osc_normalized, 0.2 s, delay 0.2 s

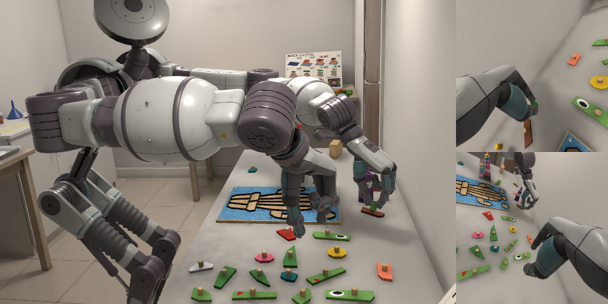R 743 -676 193, 0 0 -100, 62 78 1, 25, tips 21 26 154, 23 89 155, 9 54 93. L 896 -309 73, 1 0 -100, -86 50 -1, 0, tips 21 -44 153, 24 -73 154, 9 -54 87. Base. Camera 766 -1417 557, -21 93 -29, 98 20 -8

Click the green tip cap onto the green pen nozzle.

[0.000, 0.000, 0.000, 0.000, 0.000, 0.000, 0.58, 0.000, 0.000, 0.000, 0.000, 0.000, 0.000, 0.000, 0.000, 0.000, -0.126, 0.281, 0.080, 0.007, 0.006, -0.005, 1.00, 0.000, 0.000, 0.000, 0.000, 0.000, 0.000, 0.000, 0.001, -0.014, 0.000, 0.000, 0.000]
